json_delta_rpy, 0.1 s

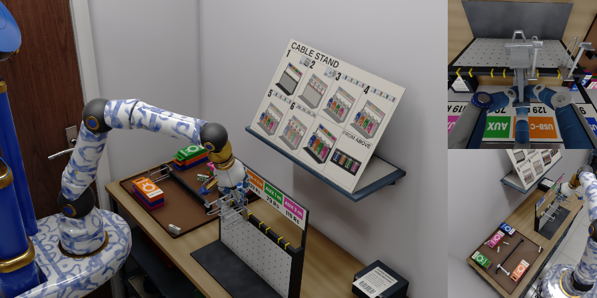R 408 -363 313, 36 0 -93, 46 87 17, 5, tips 0 -9 146, 9 5 146, -10 5 147. Base. Camera -404 -1342 1290, 51 67 -54, 79 -61 0

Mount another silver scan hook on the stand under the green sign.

{"arm": {"position": {"x": 5.4, "y": -15.4, "z": -14.8}, "rotation": {"roll": 0.4, "pitch": -0.3, "yaw": 0.0}, "grip": 0.00, "index": {"index_x": -0.9, "index_y": 0.3, "index_z": -0.1}}}
